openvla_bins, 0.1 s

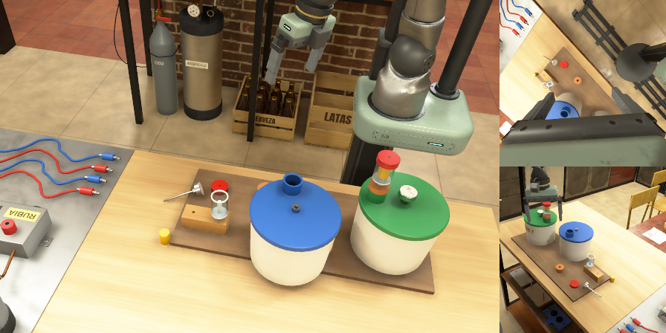R 86 -195 928, -22 71 67, 74 -33 59, 110. Base. Camera 803, 6 -73 -68

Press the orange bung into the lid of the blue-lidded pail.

128 128 128 128 128 128 255 128 128 128
